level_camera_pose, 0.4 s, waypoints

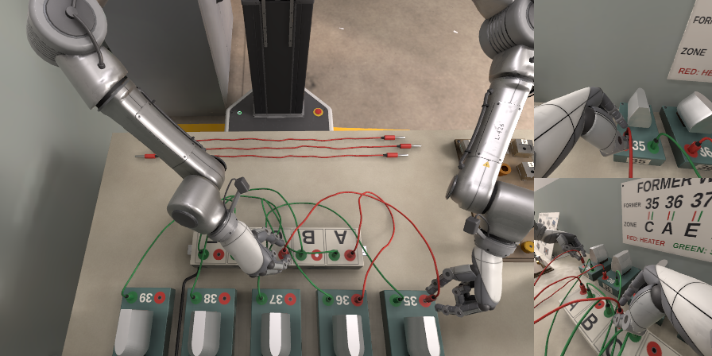R 6 736 150, 55 81 20, 36 -1 -93, 8, tips 16 33 134, 17 68 135, 7 47 80, -11 44 71. L 323 747 51, -57 81 -17, -33 -3 94, 9, tips 16 -32 135, 17 -67 136, 7 -48 68, -11 -46 62. Base. Camera 844, -3 92 40, 100 4 0
R502684287555581520536499407008t500500500i500500500m500500500r500500500 L581687263443581483467497594009t500500500i500500500m500500500r500500500 B500500500

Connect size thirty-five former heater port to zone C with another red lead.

R502684288555581520536499407008t500499500 L581686263443581483467497594008t500499500i499499499m500501507r500503509
